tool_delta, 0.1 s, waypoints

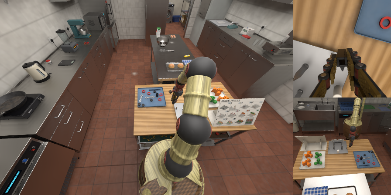R 288 819 615, 0 100 1, -35 -1 94, 20. Base. Camera 1792, 0 78 63, 100 0 0

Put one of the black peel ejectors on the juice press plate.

R479475501500500526480 B500500500
